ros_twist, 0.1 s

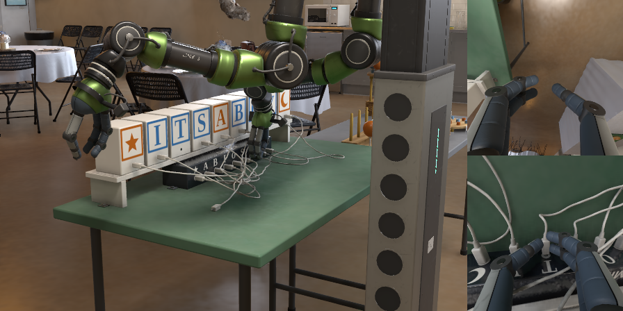R 442 -230 836, 5 15 -99, -9 99 14, 5, tips 0 -11 144, 12 10 146, -12 13 147. L 379 590 1023, 26 0 -96, 0 100 -1, 21, tips 0 19 146, 12 -19 146, -12 -19 146. Base. Camera -579 1534 1328, 52 -82 -24, -85 -53 -1

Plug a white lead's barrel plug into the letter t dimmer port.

right_twist: {linear: {x: 0.024, y: -0.003, z: 0.004}, angular: {x: 0.00, y: 0.00, z: 0.00}}
right_gripper: {position: 0.000}
right_thumb: {thumb_x: 0.000, thumb_y: 0.000, thumb_z: 0.000}
right_index: {index_x: 0.000, index_y: 0.000, index_z: 0.000}
right_middle: {middle_x: 0.000, middle_y: 0.000, middle_z: 0.000}
left_twist: {linear: {x: -0.005, y: 0.001, z: 0.001}, angular: {x: 0.00, y: 0.00, z: 0.00}}
left_gripper: {position: 0.021}
left_thumb: {thumb_x: 0.000, thumb_y: 0.000, thumb_z: 0.000}
left_index: {index_x: 0.000, index_y: 0.000, index_z: 0.000}
left_middle: {middle_x: 0.000, middle_y: 0.000, middle_z: 0.000}
cmd_vel: {linear: {x: 0.000, y: 0.000}, angular: {z: 0.00}}
